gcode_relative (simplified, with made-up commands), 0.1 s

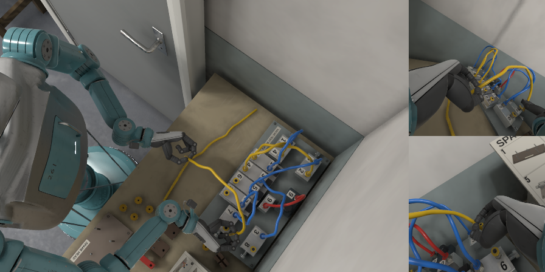R 643 -128 125, 89 33 -31, 35 -94 0, 0, tips 17 38 107, 19 54 109, 7 45 62. L 472 69 145, 69 -65 -31, -69 -72 -2, 0, tips 17 -39 107, 19 -55 109, 7 -45 63. Base. Camera 562 -180 1406, -4 25 -97, 99 13 -1

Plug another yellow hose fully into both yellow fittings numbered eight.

T1 G91 G1 X0.0 Y0.0 Z0.0 A0.0 B0.0 C0.0 S0.6
M100 (base) 17.9 -7.6 -1.0
